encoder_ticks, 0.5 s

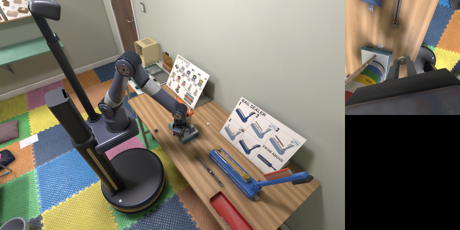R joints 52 39 92 0 48 7, 333 -345 163, 1 0 -100, -86 -52 -1, 21. Torso joints 535. Base. Camera -30 -898 1051, 34 60 -72, 83 -55 -6
2638,2491,3100,2052,2595,2125,21,535,0,0,2048

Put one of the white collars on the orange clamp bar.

2554,2377,3006,2053,2809,2097,10,535,0,0,2048
